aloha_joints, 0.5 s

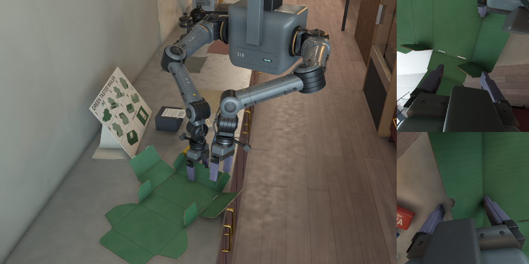R joints 87 3 -116 66 -64 5 67, 539 -23 13, 3 0 -100, 100 -2 3, 94. L joints 93 22 -108 82 -66 -7 59, 598 119 103, 26 -1 -97, -97 2 -26, 88. Torso joints 507. Base. Camera 1597 727 1063, -68 -48 -55, -55 83 -4
[1.630, 0.377, -1.890, 1.431, -1.153, -0.127, 1.036, 0.94, 1.510, 0.050, -2.018, 1.158, -1.121, 0.096, 1.172, 1.00, 0.507, 0.000, 0.000, 0.000]

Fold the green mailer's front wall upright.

[1.603, 0.273, -1.906, 1.160, -1.110, -0.060, 0.893, 0.93, 1.489, 0.043, -2.026, 1.138, -1.117, 0.114, 1.158, 1.00, 0.505, 0.000, 0.000, 0.000]
